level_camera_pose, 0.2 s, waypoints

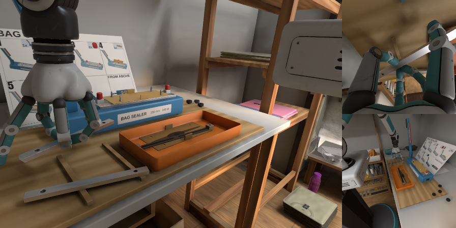R -187 194 353, 0 100 0, 88 0 -47, 14, tips 0 -15 132, 91 -29 144, 7 13 132, -7 13 132, -93 -30 144. Base. Camera 264, 2 33 94, 100 -6 0
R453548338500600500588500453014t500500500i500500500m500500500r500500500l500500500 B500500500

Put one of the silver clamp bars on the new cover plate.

R465538351501600500588499453001t500514488i498500501m496485489r503486491l503501501
